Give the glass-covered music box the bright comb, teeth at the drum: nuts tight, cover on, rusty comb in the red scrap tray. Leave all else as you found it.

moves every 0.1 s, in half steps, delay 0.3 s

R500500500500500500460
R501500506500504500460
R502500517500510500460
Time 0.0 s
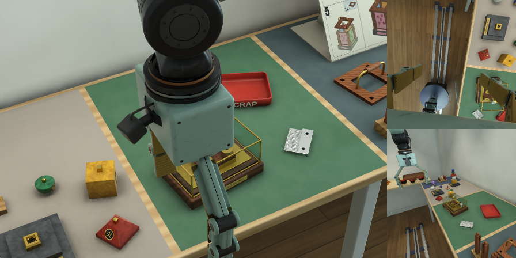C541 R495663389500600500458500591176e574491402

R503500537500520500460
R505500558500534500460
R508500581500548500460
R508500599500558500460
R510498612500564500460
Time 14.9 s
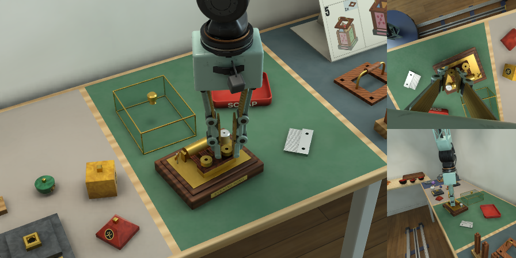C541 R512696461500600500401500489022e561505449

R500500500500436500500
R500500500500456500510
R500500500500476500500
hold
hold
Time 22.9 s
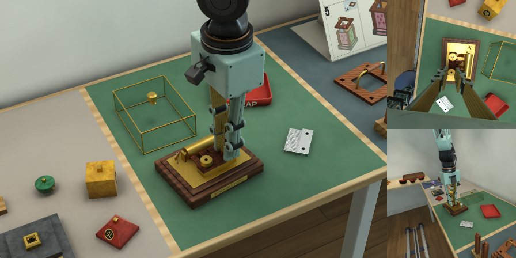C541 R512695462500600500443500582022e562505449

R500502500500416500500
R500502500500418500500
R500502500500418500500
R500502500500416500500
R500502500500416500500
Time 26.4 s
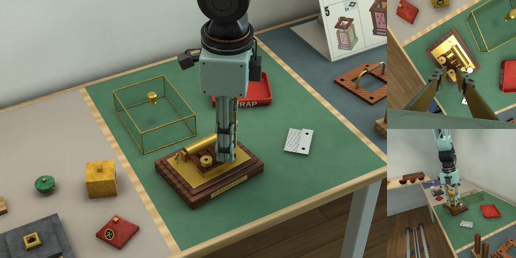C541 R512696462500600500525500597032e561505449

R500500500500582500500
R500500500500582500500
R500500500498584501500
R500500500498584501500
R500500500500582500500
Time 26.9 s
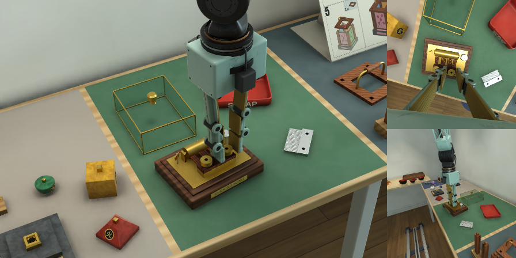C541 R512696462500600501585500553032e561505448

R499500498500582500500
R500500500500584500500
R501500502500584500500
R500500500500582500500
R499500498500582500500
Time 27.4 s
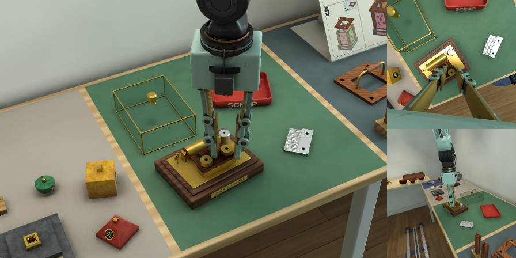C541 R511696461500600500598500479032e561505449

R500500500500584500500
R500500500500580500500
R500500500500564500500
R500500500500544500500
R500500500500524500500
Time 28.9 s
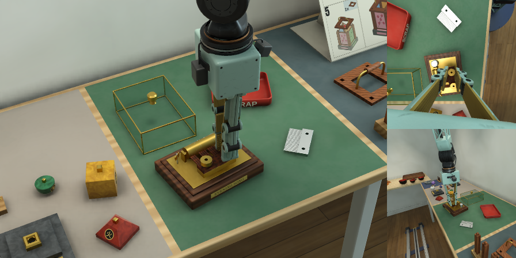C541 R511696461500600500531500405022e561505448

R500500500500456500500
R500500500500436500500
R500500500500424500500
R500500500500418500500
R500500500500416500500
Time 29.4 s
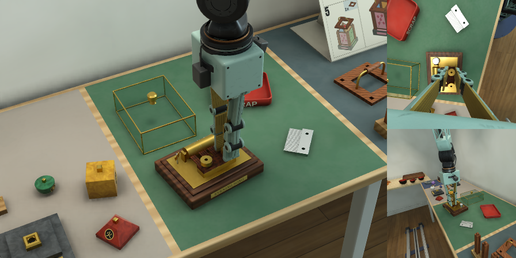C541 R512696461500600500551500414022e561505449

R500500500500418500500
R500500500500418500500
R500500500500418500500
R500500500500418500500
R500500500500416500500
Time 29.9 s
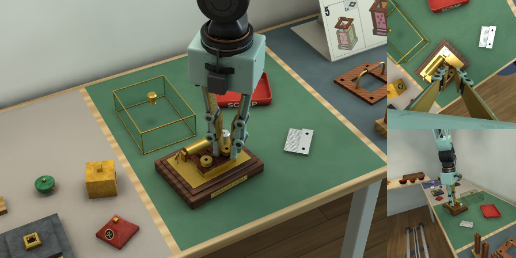C541 R512696461500600500596500472022e561505449

R500500500500418500500
R500500500500418500500
R500500500500416500500
R500500500500416500500
R500500500500418500500
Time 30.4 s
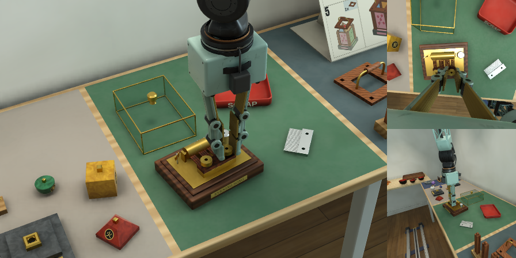C541 R512696461500600500589500546022e561505449

R500500500500418500500
R500500500500418500500
R500500500500416500500
R500500500500418500500
R500500500500416500500
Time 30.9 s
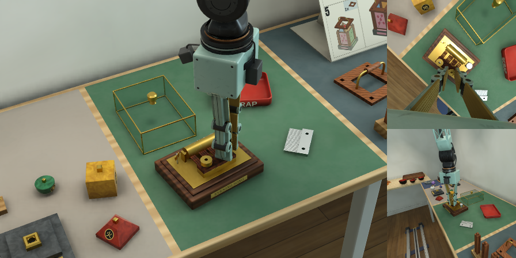C541 R512696461500600500532500595022e562505449

R500500500500418500500
R500500500500416500500
R500500500500416500500
R500500500500418500500
R500500500500418500500
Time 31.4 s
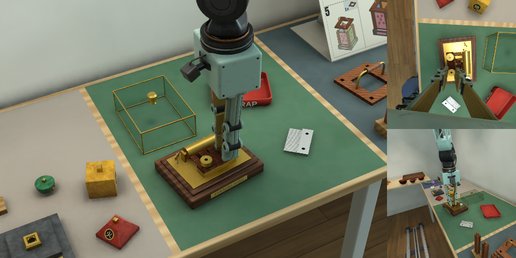C541 R512696462500600500457500590022e561505449

R500500500500418500500
R500500500500418500500
R500500500500418500500
R500502500500416500500
R500502500500416500500
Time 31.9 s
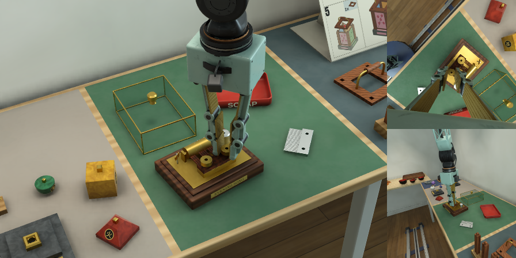C541 R512695462500600500407500536022e561505449

R500502500500418500500
R500502500500418500500
R500502500500420500500
R500502500500436500500
R500502500500454500510
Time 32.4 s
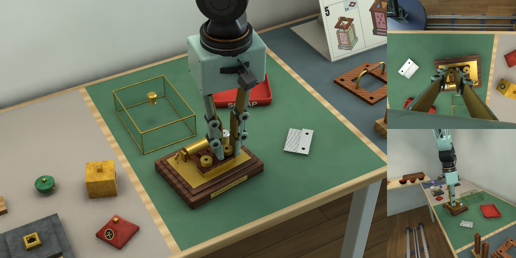C541 R512695462500600500408500461022e561505449

R500502500500476500500
hold
hold
R500500500500504500500
R500500500500522500500
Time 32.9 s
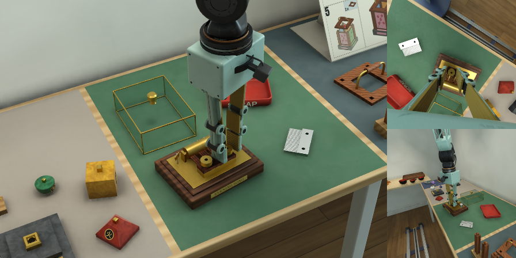C541 R511696461500600500433500426032e561505449

R500498500500544500500
R500498500500562500500
R500500500500574500500
R500500500500578500500
R500500500500578500500
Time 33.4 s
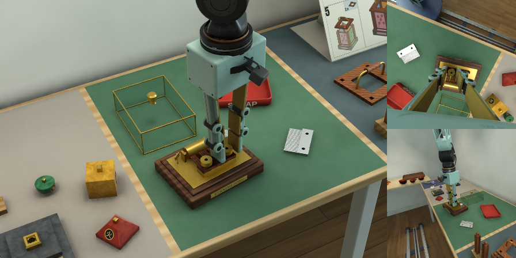C541 R511695461500600500419500442032e561505449

R500500500500580500500
R500500500500580500500
R500500500500578500500
R500500500500578500500
R500500500500580500500
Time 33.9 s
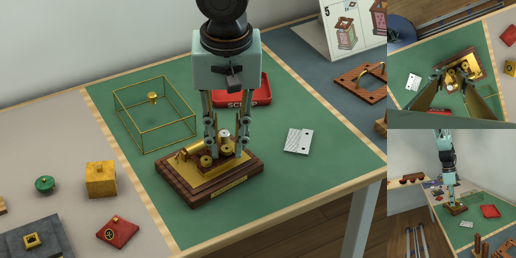C541 R511696461500600500401500510032e561505449

R500500500500580500500
R500500500500578500500
R500500500500578500500
R500500500500580500500
R500498500500578500500
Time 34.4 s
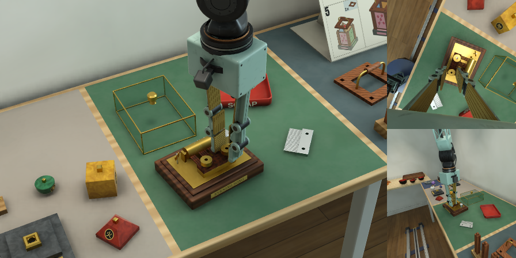C541 R512695461500600500433500574032e561505449

R500500500500578500500
R500500500500580500500
R500500500500578500500
R500500500500578500500
R500500500500578500500
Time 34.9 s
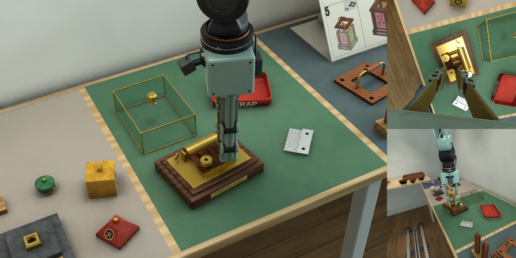C541 R512695461500600500499500600032e562505449

R500500500500580500500
R500500500500580500500
R500498500500580500500
R500500500500578500500
R500500500500578500500
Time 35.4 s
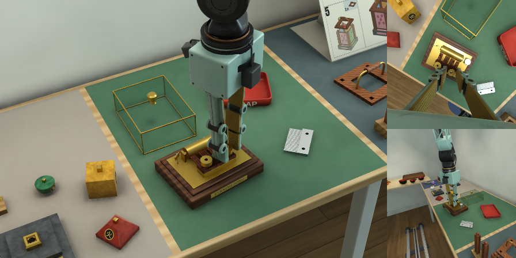C541 R512695462500600500566500575032e562505449

R500500500500578500500
R500500500500578500500
R500500500500580500500
R500500500500580500500
R500498500500578500500
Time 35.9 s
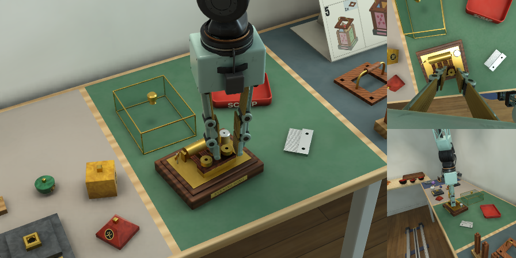C541 R512695462500600500599500512032e562505449

R500498500500578500500
R500500500500580500500
R500500500500578500500
R500500500500578500500
R500500500500576500500
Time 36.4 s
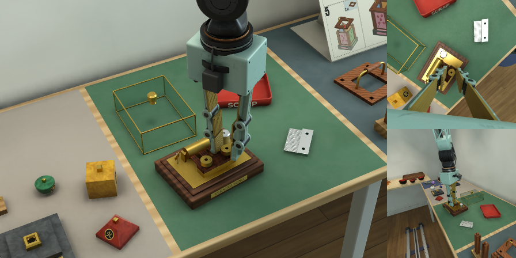C541 R512695462500600500582500443032e562504449

R500500500500562500500
R500500500500542500500
R500500500500522500500
hold
hold
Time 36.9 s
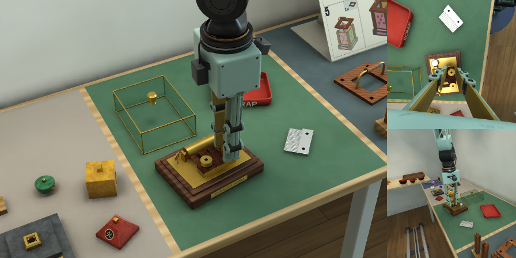C541 R512695462500600500531500405032e562505449

R500500500500498500468
hold
hold
hold
hold
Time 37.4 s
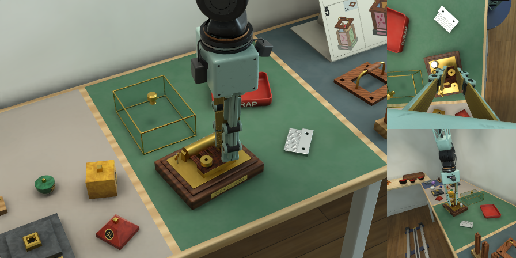C541 R512695462500600500526500403029e562505449

hold
R500500500500496500500
R500500500500478500500
R500500500500456500500
R500500500500436500500
R500500500500424500500
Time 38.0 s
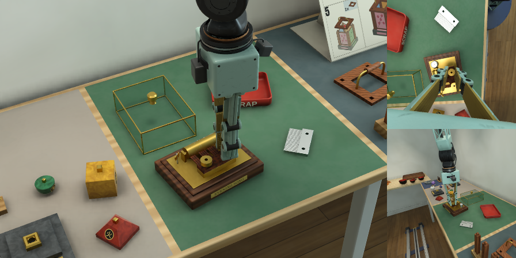C541 R512695462500600500527500404022e562505449

R500500500500418500500
R500500500500418500500
R500500500500418500500
R500500500500416500500
R500500500500416500500
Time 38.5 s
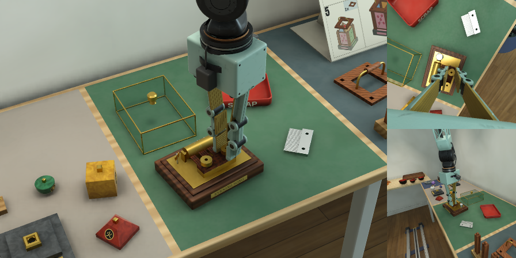C541 R512695462500600500575500434022e562505449

R500500500500418500500
R500500500500418500500
R500500500500418500500
R500500500500418500500
R500500500500418500500
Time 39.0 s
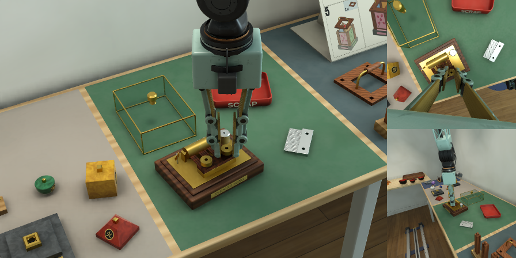C541 R512695462500600500600500505022e562504448

R500500500500416500500
R500500500500416500500
R500500500500416500500
R500500500500418500500
R500500500500418500500
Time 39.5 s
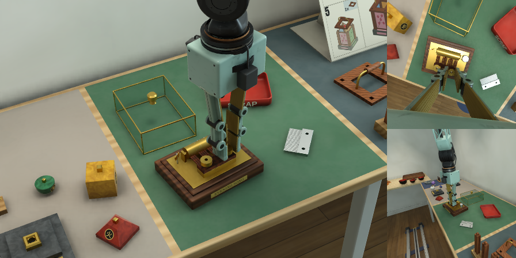C541 R512695462500600500569500572022e562504449

R500500500500418500500
R500500500500416500500
R500500500500416500500
R500500500500418500500
R500500500500418500500
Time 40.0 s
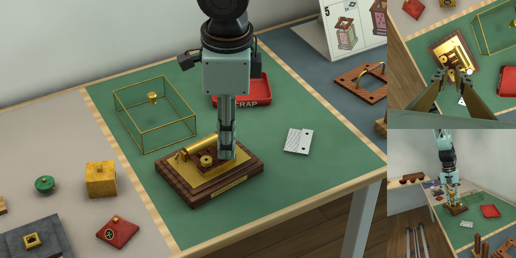C541 R511695462500600500500500600022e562504449

R500500500500418500500
R500500500500416500500
R500502500500416500500
R500502500500418500500
R500502500502418499500
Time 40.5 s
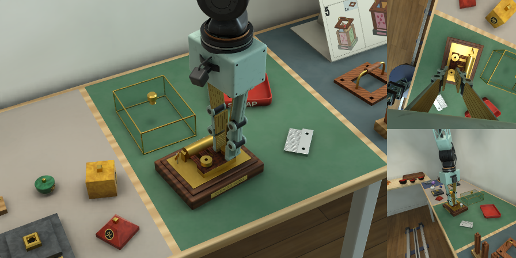C541 R512695461500600500431500572022e562504449

R500502500500416500500
R500502500500416500500
R500502500500418500500
R500502500500418500500
R500502500500420500500
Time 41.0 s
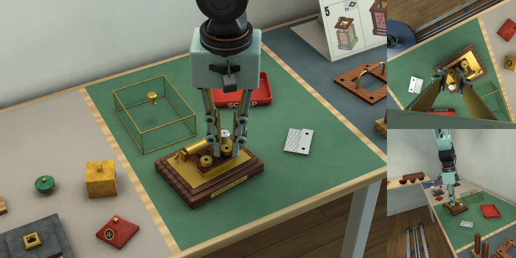C541 R512695461500600500400500504022e562504449

R500502500500436500500
R500502500501454502510
R500502500500476500500
hold
hold
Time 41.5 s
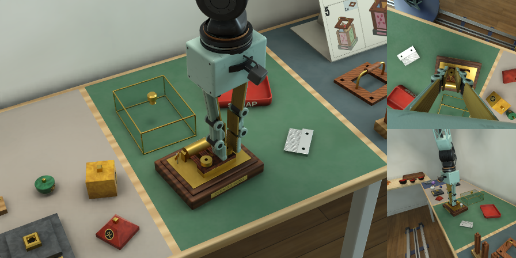C541 R512695461500600500422500438022e562504449

R500500500500504500500
R500500500500522500500
R500500500500544500500
R500498500500566500500
R500500500500578500500
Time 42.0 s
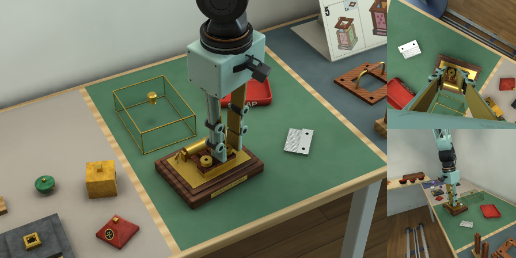C541 R511695461500600500428500430032e562505449

R500500500500582500500
R500500500500584500500
R500498500500584500500
R500500500500584500500
R500500500500584500500
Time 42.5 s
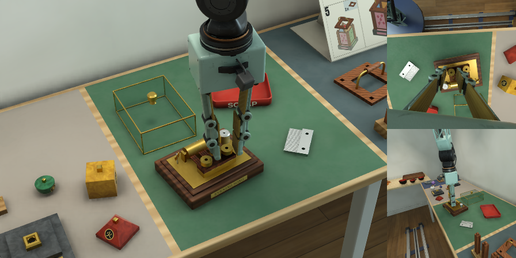C541 R511695461500600500402500481032e562505449

R500500500500582500500
R500500500500582500500
R500500500500582500500
R500500500500584500500
R500500500500584500500
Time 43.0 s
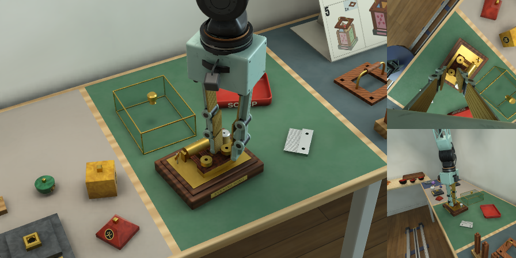C541 R511695461500600500417500556032e562504449

R500500500500584500500
R500500500500582500500
R500498500500582500500
R500500500500584500500
R500500500500584500500
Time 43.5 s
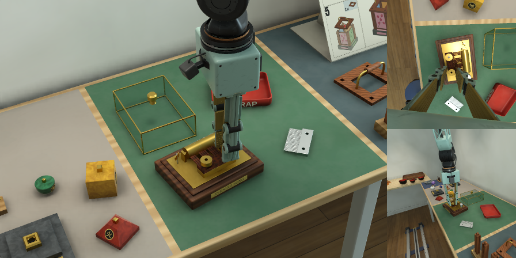C541 R512695461500600500479500598032e562504449

R500500500500584500500
R500500500500582500500
R500500500500584500500
R500500500500584500500
R500498500500582500500
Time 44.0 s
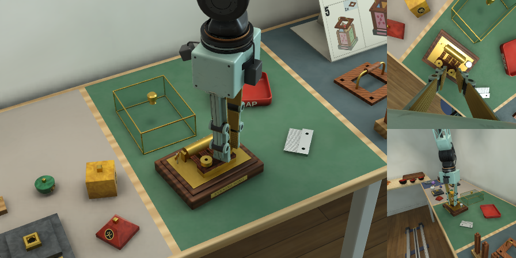C541 R512695461500600500553500585032e562504449

R500500500500582500500
R500500500500584500500
R500500500500584500500
R500500500500582500500
R500500500500582500500
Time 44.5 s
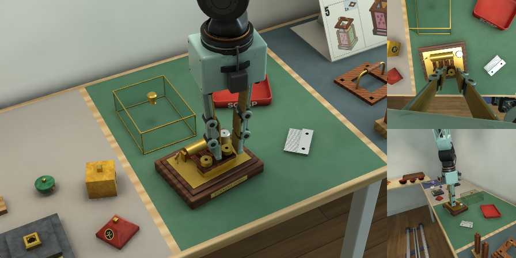C541 R512695461500600500597500524032e562504448

R500500500500584500500
R500498500500584500500
R500500500500584500500
R500500500500582500500
R500500500500580500500
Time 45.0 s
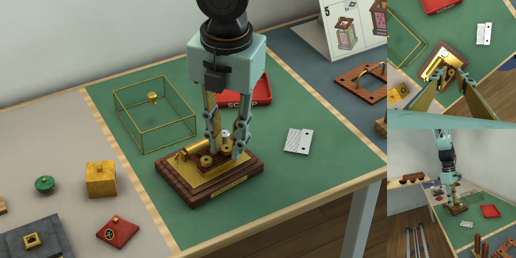C541 R512695461500600500586500450032e562504448

R500500500500564500500
R500500500500546500500
R500500500500524500500
hold
hold
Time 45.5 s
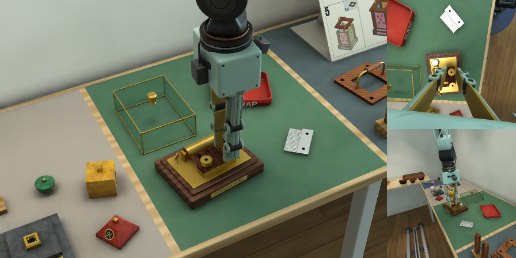C541 R511695461500600500532500405032e562504448

R500500500500498500468
hold
hold
hold
hold
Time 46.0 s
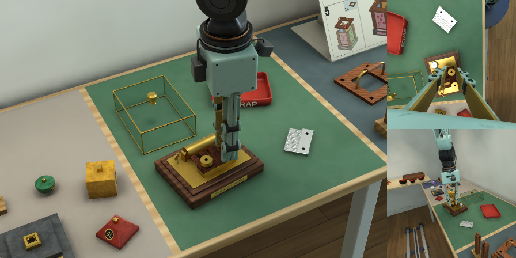C541 R511695461500600500522500402032e562504449

hold
R500500500500496500500
R500500500500478500500
R502500499500456500500
R502500499500436500500
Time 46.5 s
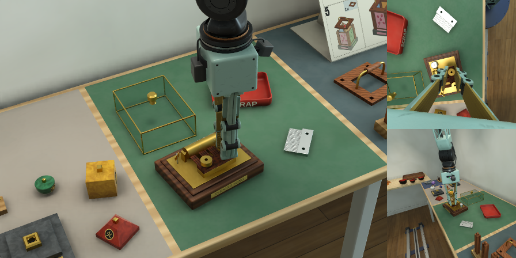C541 R511695461500600500522500402022e562504449

R502500499500424500500
R500500500500420500500
R500500500500418500500
R500500500500416500500
R500500500500416500500
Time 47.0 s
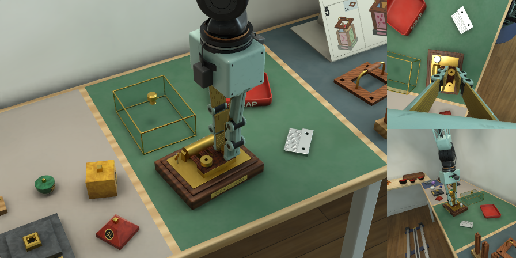C541 R512695461500600500561500421022e562504448

R500500500500418500500
R500500500500418500500
R500500500500418500500
R500500500500418500500
R500500500500418500500
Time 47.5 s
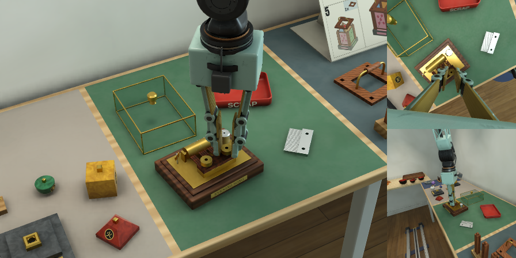C541 R512695461500600500599500485022e562504448

R500500500500418500500
R500500500500418500500
R500500500500418500500
R500500500500418500500
R500500500500416500500
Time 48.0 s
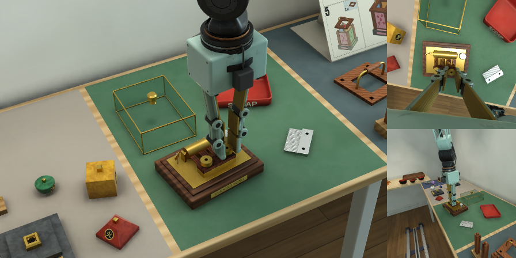C541 R512695461500600500582500557022e562504449

R500500500502418499500
R500502500500418500500
R500502500500418500500
R500502500500418500500
R500502500500416500500
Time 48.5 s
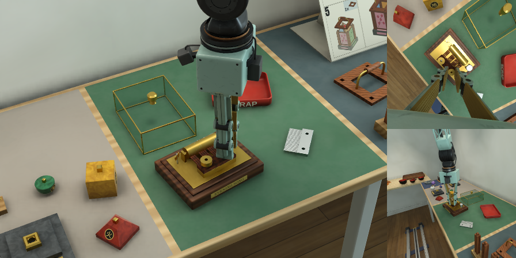C541 R512695461500600500520500598022e562504449

R500502500500418500500
R502502499500418500500
R500502500500418500500
R500502500500416500500
R500502500500416500500
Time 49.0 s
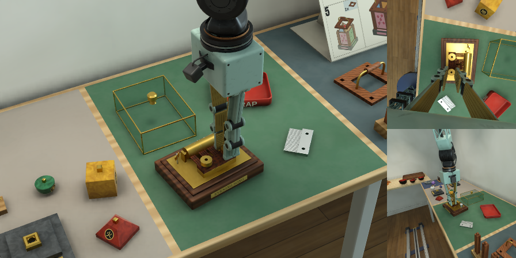C541 R512695462500600500447500585022e562504449

R502502499500418500500
R502502499501422502500
R502502499500436500500
R501500502500456500500
R500498500500478500500
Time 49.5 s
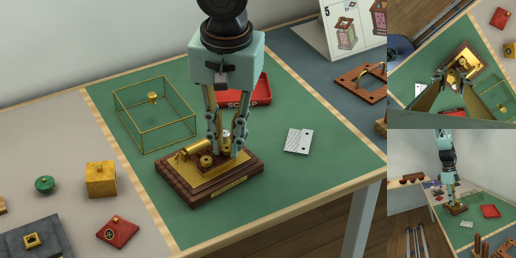C541 R512695462500600500403500524022e562504449

R500494500500492500500
R500490500
R500490500
R500494500
hold
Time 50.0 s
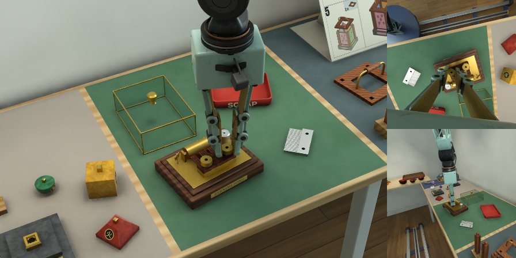C541 R512694462500600500401500489022e562504448

hold
R500490500500508500500
R501482502500518500500
R506474508500532500500
R510476520500544500500
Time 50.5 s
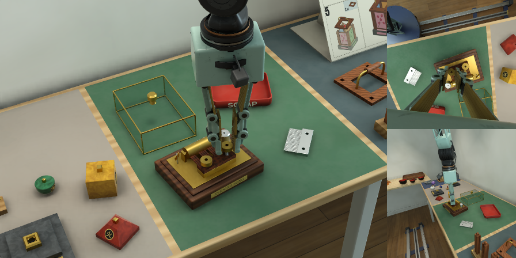C541 R512693462500600500401500489022e563503448

R519484537500558500500
R525494552499570498500
R530502563499576498500
R533500564500578500500
R536500565502578499500
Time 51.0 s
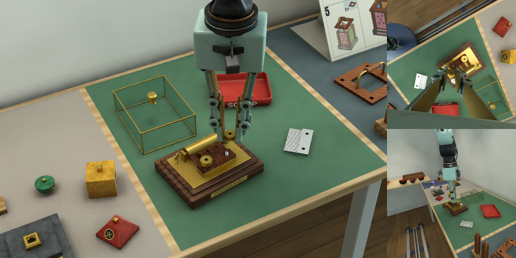C541 R514687466500600500403500522022e568499450

R536500565504578498500
R533502564503578496500
R532502562502578499500
R528514555502578499500
R523530544502578499500
